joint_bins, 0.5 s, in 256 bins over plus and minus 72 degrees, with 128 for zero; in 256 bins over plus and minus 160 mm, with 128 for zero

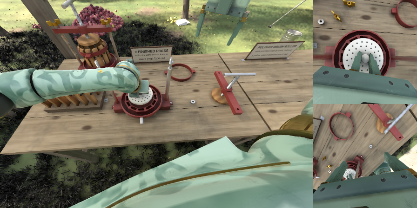R joints 139 61 -116 94 -113 123 -137, 470 -384 1136, -1 1 -100, -83 -56 0, 110. L joints 95 8 -101 99 79 -80 96, 497 -77 927, 44 -23 -86, -46 -89 0, 21. Torso joints 307. Base. Head -21 56. Camera 145 -26 1330, 52 -20 -83, -36 -93 0

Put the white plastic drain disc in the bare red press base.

128 128 128 128 128 128 128 255 126 128 127 127 126 129 128 0 128 128 128 128 128 128
